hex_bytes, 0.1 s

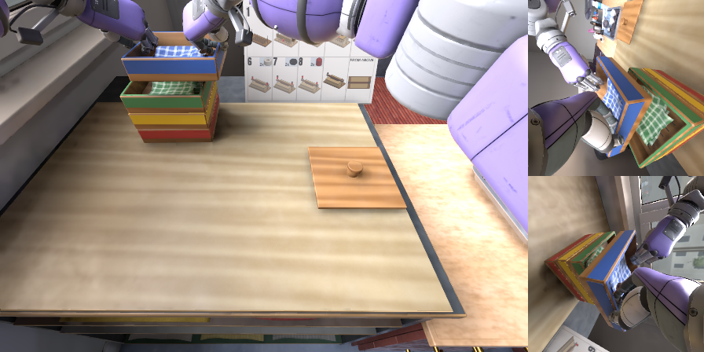R -102 207 549, 18 70 70, -98 13 12, 2, tips 13 37 124, 26 53 125, 6 54 125, -10 43 56. L -276 206 547, -17 70 69, -99 -12 -12, 2, tips 15 -38 124, 20 -55 125, 10 -55 125, -11 -43 56. Base. Head 0 50. Camera 434, 0 77 64, 100 0 0

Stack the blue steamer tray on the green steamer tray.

7FB8607FB800800800FFF80080080080C82D81C8008008008008008007FD85F820800800800FFF8008008007FC7E48077F58117F0800800800800800800800800
